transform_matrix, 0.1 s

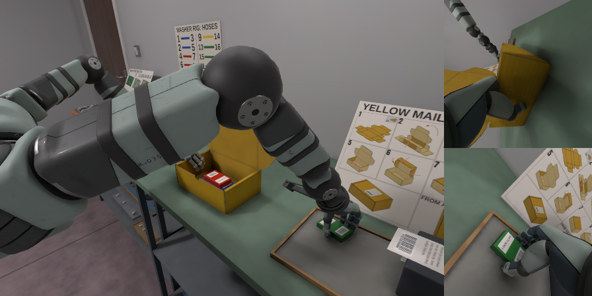R 607 -368 871, 0 0 -100, 99 -16 0, 47, tips 13 10 104, 17 69 105, 3 70 105, -10 70 102. L 535 121 878, 43 -18 -88, -2 98 -21, 3, tips 10 -34 102, 17 -49 105, 3 -50 105, -11 -52 102. Base. Camera 109 -563 1317, 57 71 -41, 76 -65 -6
right matrix: 0.163 0.987 0.001 0.607 0.987 -0.163 0.003 -0.368 0.003 0.000 -1.000 0.871; gripper: 0.047; thumb: 0.013 0.010 0.104; index: 0.017 0.069 0.105; middle: 0.003 0.070 0.105; ring: -0.010 0.070 0.102
left matrix: -0.903 -0.018 0.430 0.535 -0.105 0.978 -0.180 0.121 -0.418 -0.208 -0.885 0.878; gripper: 0.003; thumb: 0.010 -0.034 0.102; index: 0.017 -0.049 0.105; middle: 0.003 -0.050 0.105; ring: -0.011 -0.052 0.102
base: 0.000 0.000 0.000

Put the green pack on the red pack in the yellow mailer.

right matrix: 0.163 0.987 -0.002 0.609 0.987 -0.163 0.003 -0.368 0.003 -0.002 -1.000 0.869; gripper: 0.038; thumb: 0.013 0.014 0.104; index: 0.017 0.064 0.105; middle: 0.003 0.065 0.105; ring: -0.010 0.065 0.102
left matrix: -0.907 -0.022 0.420 0.534 -0.101 0.981 -0.168 0.123 -0.408 -0.195 -0.892 0.859; gripper: 0.000; thumb: 0.019 -0.070 0.077; index: 0.017 -0.026 0.092; middle: 0.004 -0.037 0.099; ring: -0.010 -0.045 0.100
